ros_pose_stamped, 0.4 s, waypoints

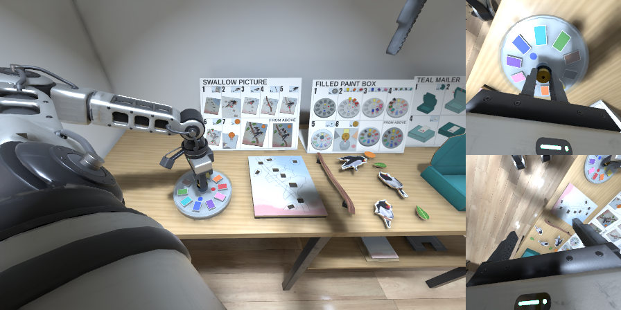R 402 29 475, 0 0 -100, 0 100 0, 110. L 303 395 72, 0 0 -100, 30 95 0, 25. Base. Head 44 41. Camera 101 58 512, 54 52 -66, 70 -72 0
right_pose: {position: {x: 0.4023, y: 0.0293, z: 0.4747}, orientation: {x: 0.000, y: 1.000, z: 0.000, w: 0.000}}
right_gripper: {position: 0.1100}
left_pose: {position: {x: 0.3028, y: 0.3946, z: 0.0718}, orientation: {x: -0.153, y: -0.988, z: 0.001, w: 0.001}}
left_gripper: {position: 0.0253}
base: {forward: 0.0000, left: 0.0000, turn_left: 0.000}
head: {pan: 0.768, tilt: 0.716}

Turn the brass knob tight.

right_pose: {position: {x: 0.4026, y: 0.0294, z: 0.4746}, orientation: {x: 0.000, y: 1.000, z: 0.000, w: 0.000}}
left_pose: {position: {x: 0.3034, y: 0.3947, z: 0.0707}, orientation: {x: -0.141, y: -0.990, z: 0.002, w: 0.001}}
left_gripper: {position: 0.0353}
base: {forward: 0.0000, left: -0.0001, turn_left: 0.000}
head: {pan: 0.767, tilt: 0.715}
